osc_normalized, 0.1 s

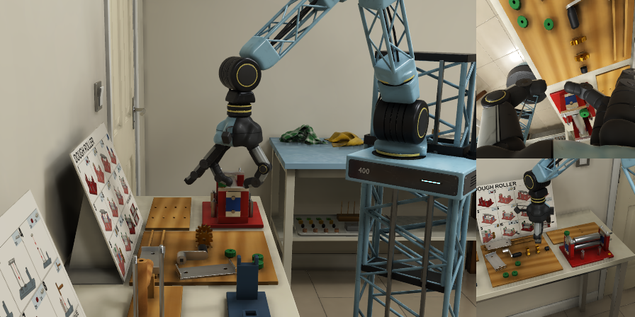R 644 -173 1019, -1 0 -100, 28 -96 0, 30, tips 0 -28 158, 30 120 161, 0 25 160, -30 124 157. Base. Camera 1805 712 1404, -78 -59 -21, -61 79 2

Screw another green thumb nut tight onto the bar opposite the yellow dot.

[0.026, 0.033, -0.016, -0.001, -0.004, 0.204, 0.61, 0.000, 0.000, 0.000, 0.000, 0.000, 0.000, 0.000, 0.000, 0.000, 0.000, 0.000, 0.000, 0.000, 0.000, 0.000]
